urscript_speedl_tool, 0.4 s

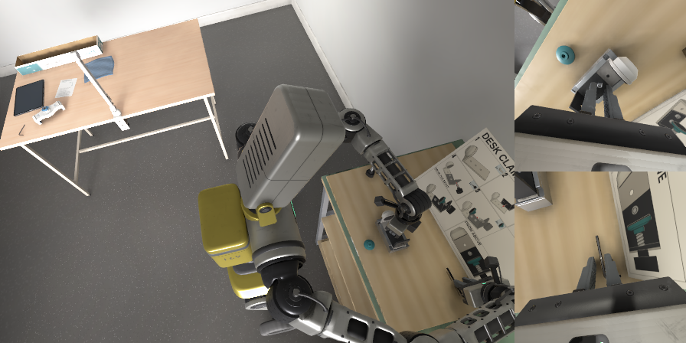R 502 1044 188, -10 91 41, 97 0 24, 17. L 341 1031 359, 0 100 0, 71 0 70, 14. Base. Camera 1106, -10 86 51, 99 11 0

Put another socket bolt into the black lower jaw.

speedl(in_tool([0.000, 0.000, 0.000, 0.00, 0.00, 0.00]), a=5) # right
rq_move(216) # right
speedl(in_tool([0.066, 0.103, -0.108, 0.00, 0.01, -1.17]), a=5) # left
rq_move(199) # left
set_base([0.000, 0.000, 0.000])
